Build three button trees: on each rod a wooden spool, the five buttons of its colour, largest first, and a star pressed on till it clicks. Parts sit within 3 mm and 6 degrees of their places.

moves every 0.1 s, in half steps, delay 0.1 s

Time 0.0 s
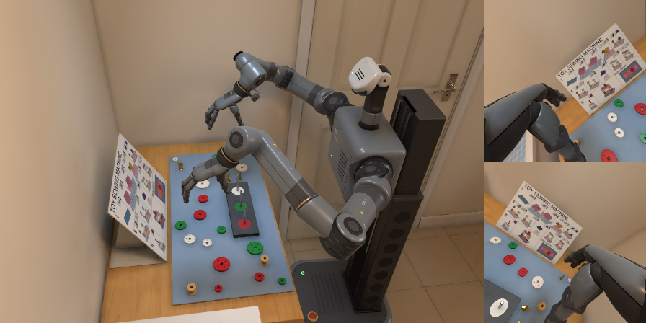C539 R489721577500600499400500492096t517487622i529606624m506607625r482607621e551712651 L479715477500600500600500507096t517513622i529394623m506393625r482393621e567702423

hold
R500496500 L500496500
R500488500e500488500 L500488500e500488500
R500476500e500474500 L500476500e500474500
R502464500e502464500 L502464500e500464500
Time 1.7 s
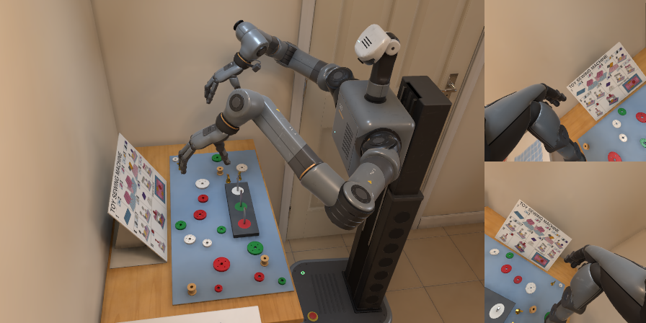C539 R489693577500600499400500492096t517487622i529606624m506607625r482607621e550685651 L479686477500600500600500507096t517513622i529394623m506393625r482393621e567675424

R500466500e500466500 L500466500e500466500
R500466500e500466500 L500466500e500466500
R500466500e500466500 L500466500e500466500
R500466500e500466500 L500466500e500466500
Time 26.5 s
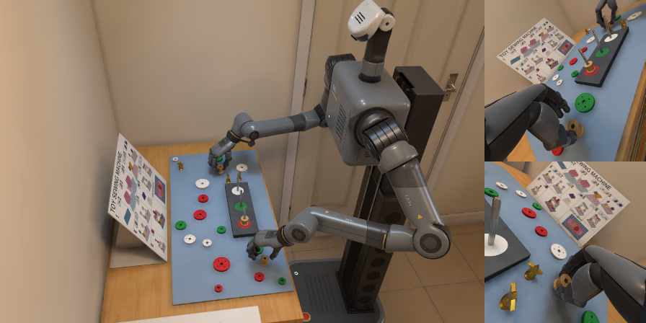C539 R482785591494600498408494460014t517531623i525563625m506559624r487555621e593739624 L525781475494600502593506463036t517479624i526427624m506427624r485427621e632718436

R532436444
R539436435t501505499
R541438431t501506499
R542440429i500496499
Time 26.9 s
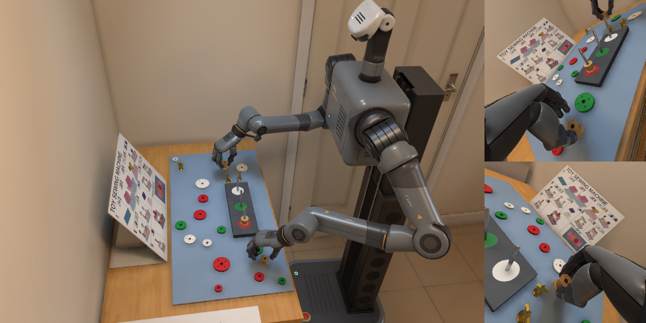C539 R489772581494600498408494460014t516531623i525563625m506559624r487555621e596740622 L525782475494600502593506463036t517479624i526427624m506427624r485427621e632718436

R541442431
R539450435t501506498
R534462442
R523484460
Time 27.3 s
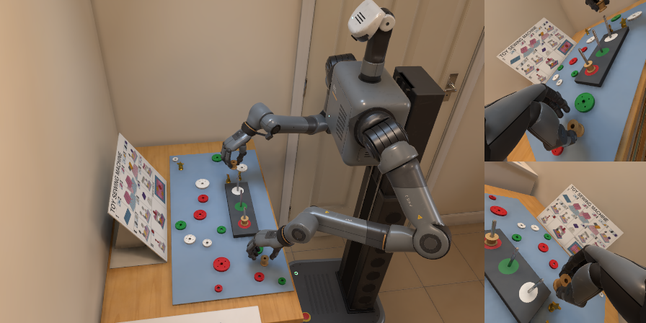C539 R498759566494600498408494460013t516531624i525563625m506559624r487555621e598742616 L525781475494600502593506463036t517479624i526427624m506427624r485427621e632718436

R512504477
R505512490
R500510498
R500506502
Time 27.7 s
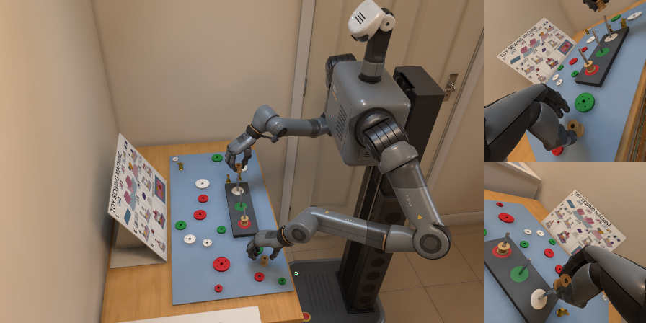C539 R502758559494600498408494460013t516531623i525563625m506559624r487555621e598742613 L525781475494600502593506464036t517479624i526427624m506427624r485427621e632718436

R500504500
R500502500
hold
hold
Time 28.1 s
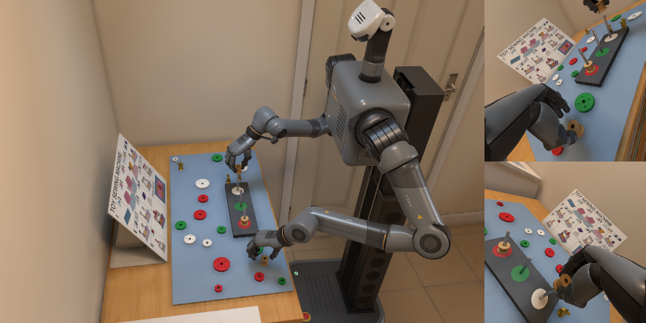C539 R501759559495600498408494460013t516531623i525563625m506559624r487555621e599742613 L525781475494600502593506464036t517479624i526427624m506427624r485427621e632718436

R500510502 L500512500
R500520502 L500524500
R500520502 L500530500
R500514500 L502530500t500496500i500502500m500503500r500502500
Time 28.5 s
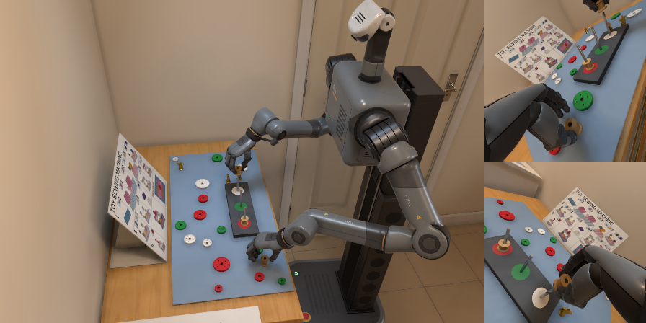C539 R501762560495600498408494460013t516531623i525563625m506559624r487555621e599742614 L525785475494600502593506463036t517479624i526427624m506427624r485427621e632719437

R500512500 L500522500t500494500i500504500m500505500r500504500
R500514500 L500512500i500504500r500504500
R500522500 Lt500495500i500504500m500505500r500504500
R500532500 Lt500496500i500504500m500505500r500504500
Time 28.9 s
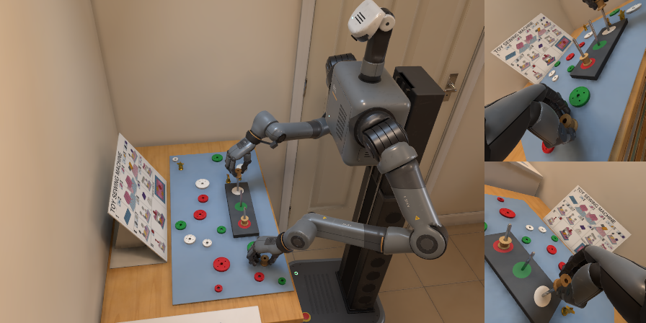C539 R501765560495600498408494460013t516531623i525563625m506559624r487555621e601742614 L525789475494600502593506464026t517474624i526431624m506432624r485431621e632720438

R500548500 Lt500496500i500504500m500505500r500504500
R500558500 Lt500495500i500504500m500505500r500504500
R500560500 Lt500495500i500504500m500505500r500504500
R502556500 Lt500495500i500504500m500505500r500504500
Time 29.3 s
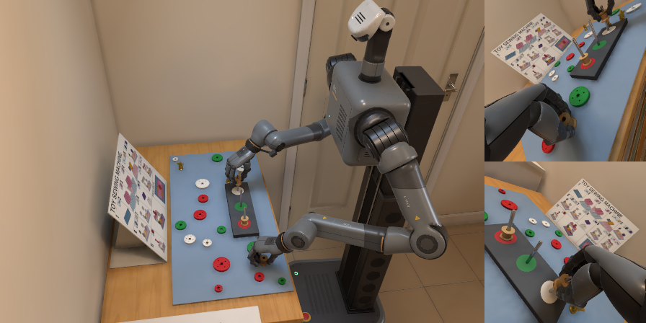C539 R501776560495600498408494460013t516531623i525563625m506559624r487555621e603742614 L525789475494600502593506464016t517469624i525435625m506438625r486436621e632720438

R502540500 Lt500497499i500501500m500500499r501506500
R500526500t501504499i500497499m500499500 Lt501493498i500502499m500501499
R500514500t500501500i500499500 L500494500i500503499
Rt500499500i500501500m500501500 L500484500t501493498i500505499m500503499r500503500
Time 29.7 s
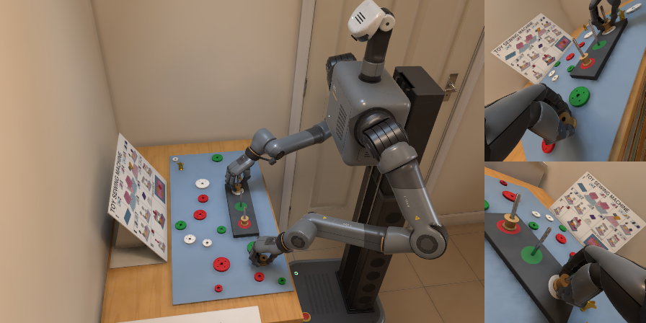C539 R501784560495600498408494460013t516531623i525563625m506559624r487555621e604742614 L525789475494600502593506464014t517467624i525436625m506438625r486442621e632720438

Rt500499500m500502500r500502500 L500468500
Rt500498500i500502500m500502500r500503500 L500454502t500494498
R500498500t500498500i500503500m500503500r500503500 L495444514
Rt500494500i501506500m500507500r499507500 L490442531
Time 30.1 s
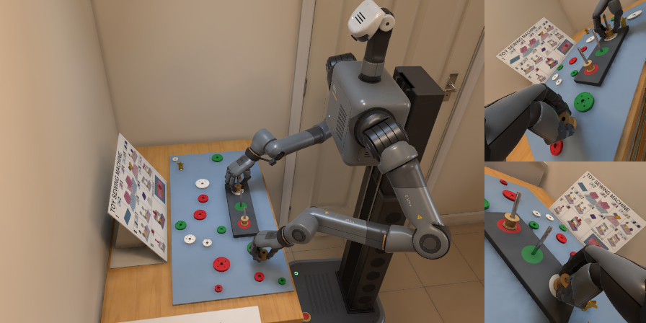C539 R501784560495600498408494460017t516529623i525565625m506561624r486558621e604742613 L525781475494600502593506464013t517467623i525436625m506439625r487444621e632718436

R500496502t500493500i501507500m500511500r499511500 L482444553
R500494502t501499500i500501500m500504500r499508500 L476450572
R500486500t501496500i500503500m500506500r499510500 L473456584
R500474500t500491500i501508500m500509500r499511500 L471462590
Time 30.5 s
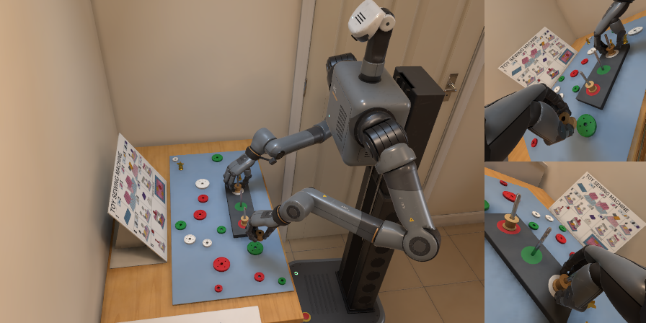C539 R501783560495600498408494460029t517524623i526570625m506569624r486568621e604742614 L521769488494600502593506464013t516467623i525437625m506439625r487444621e627723438

R500450500t500485500i501514500m500514500r499512500 L471466592500502500500
R498432500t500483500i502517500m500516500r499514500 L471468590
R496436502m500512500r499513500 L471470590
R490450505 L471470590
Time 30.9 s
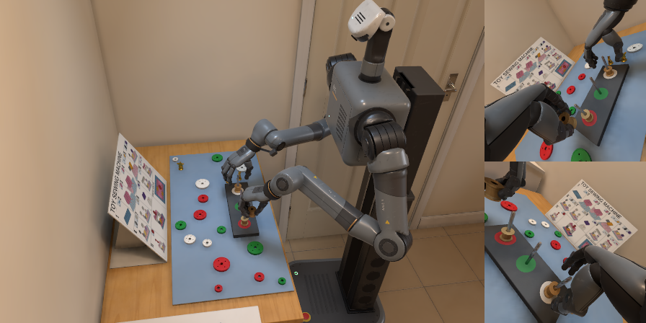C539 R501772560494600498408494460062t517508624i527586625m506586625r484584622e603742614 L514762508494600502593506463013t516467623i525437625m506439625r487444621e613734447

R467476512500498498500 L471472592
R444500522502494496500 L473478590
R426518528502492496500 L473486584
R415530534502492496500 L476498572
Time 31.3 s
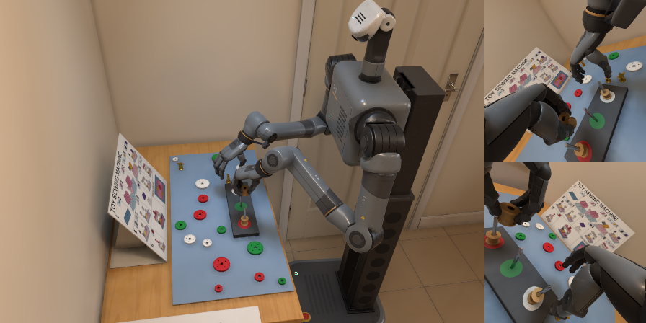C539 R493768563496600499410496457069t517504623i527590625m506590625r484590621e594742615 L508756528494600502593506463013t516467623i525437625m506439625r487444621e597741460

R413536533502492496500 L484512549
R415536532502490496500 L494522524
R419538532502492496500 L500520506
R428540529502494498500 L500514500
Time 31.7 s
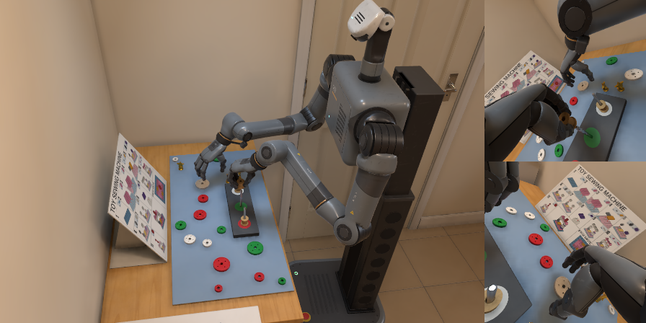C539 R473776571500600500413500451069t517504623i527590625m506590625r484590621e578740618 L505759537495600502593506463013t516467623i525437625m506439625r487444621e590742467

R450540518500496500500
R475534510500498500500 L500502500t502494499m500503499
R492522505
R500510502
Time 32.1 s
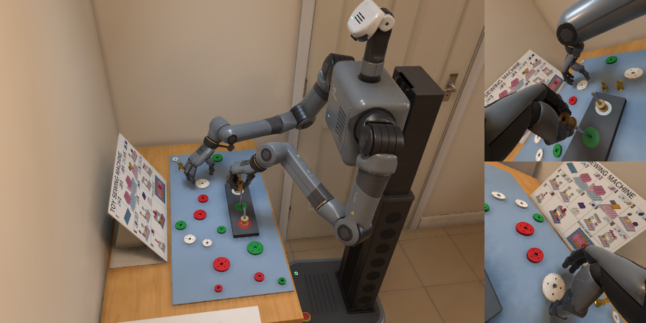C539 R464784574502600501414502449069t517504623i527590625m506590625r484590621e568737617 L505761537494600502593506463013t517468624i525437625m506439625r487444621e590742467

hold
hold
hold
Rt500499500i500501500m500499500
Rt500496501i500505501m500489498r501494499
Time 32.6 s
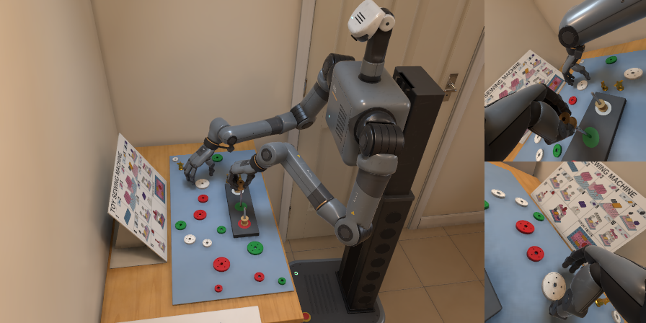C539 R464785574501600501414502449070t517504623i527590625m506590625r484590621e568737617 L505760537494600502593506463013t517468624i525437625m506439625r487444621e590742467

Rt500490500i501510500m500466482r502472490
Rt500487499i501512499m500460464r504454468
Rt500488498i501509498m500469460r503460454
Rm500487473r501482461
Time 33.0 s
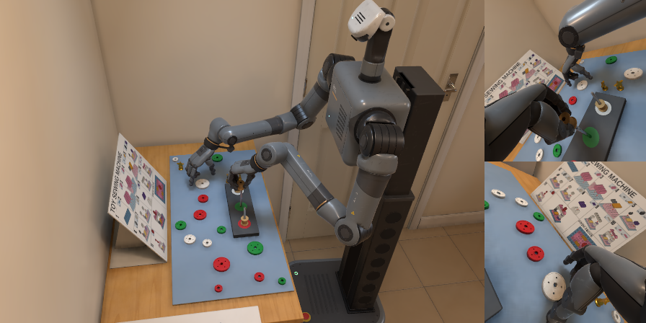C539 R464785574501600501414501449068t516492623i529602625m506551597r487550600e568737617 L505760537494600502593506463013t517468624i525437625m506439625r487444621e590742467

Rr500496478
Ri500501500m500499494
Rm500500496r500500496
R500502500t500505502i499489502m500500497r500500498 L502502500t500494498
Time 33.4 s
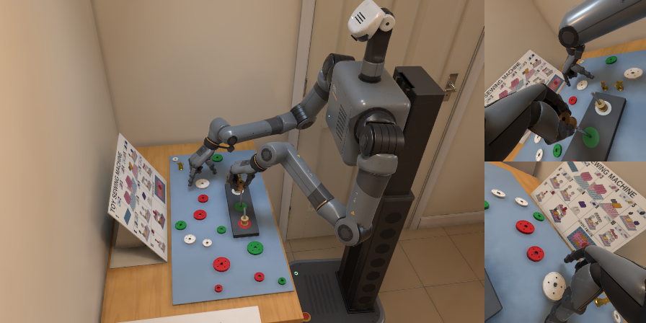C539 R464785574501600501414501449071t516487622i529606624m506544577r487540568e568737617 L505760537494600502593506463013t517468624i525437625m506439625r487444621e590742467

R500504498t501511502i499486501 L504504498
R500506498t500511501i499489500 L504506498
R500506500t500511500i499491494 L502506498
R500506500t500509496i500495496 L502508498
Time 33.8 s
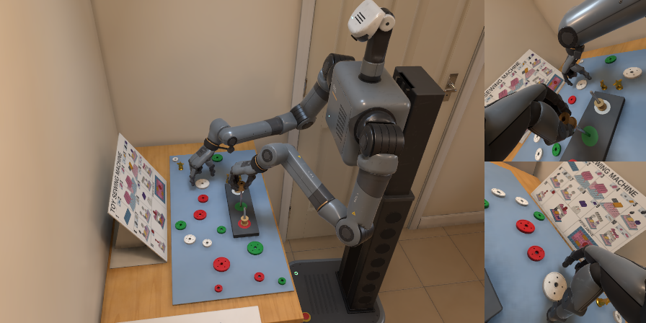C539 R464786574501600501414501449052t517498624i528591625m506544575r487540567e568737617 L506761537494600502593506463013t517468623i525437625m506439625r487444621e591742467

R500506500i500496495 L500508500
R500506498t500505497i500499500 L500510500
R500506498t500504501i500495499m500500498r500500498 L500512500
R500506500t500501497i500500499m500500499r500500499 L500518500
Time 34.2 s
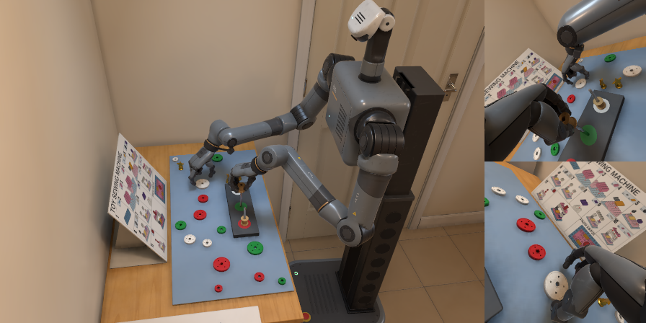C539 R464787574501600501414502449041t517507620i527585620m506544575r487540567e568738617 L506764537494600502593506463013t517468623i525437625m506439625r487444621e592742467

R502506500t500501500i500498500 L500526500
R502506500t500504500i500497500m500500497r500500498 L502540500
R500506500t500499500i500501500m500500501r500500501 L500554500
R500514498t499498497i500503499 L500560500e509498493
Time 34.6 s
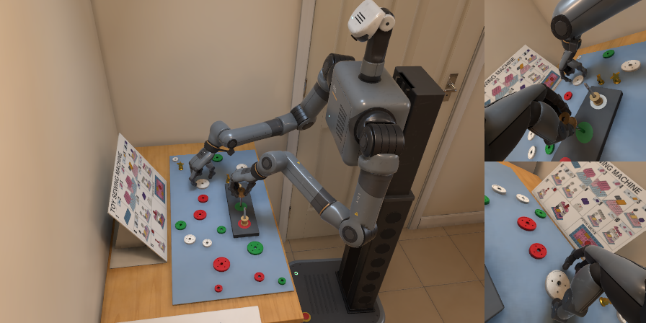C539 R464788574501600501414501449036t517510620i527582620m506544573r487540565e568738616 L506771537494600502593506463013t517468623i525437625m506439625r487444621e594743466

R500526498 L500558500
R500528500t500502493i500497493 L500548498
R500520502t501504493 L502534498
R502516502t501505493i500495493 L500520500t500497499i500502499m500501499
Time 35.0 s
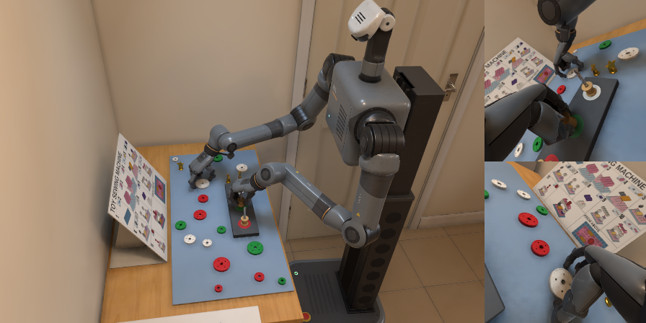C539 R464793574501600500414501449037t517510614i527583615m506544575r487540567e568738615 L506782537495600502593506463013t517467623i525437625m506439625r487444621e596742466

R502512502t500505495i500494496 L500510500t500501500i500501500m500501500
R502510502t500501500i500497500 Lt500501500i500499500m500499500r500499500
R504508502t500502501i500495501m500500499r500500499 Lt500502500i500498500m500498500r500498500
R504508502t500503501i499494501m500500497r500500497 Lt500502500i500498500m500497500r500497500
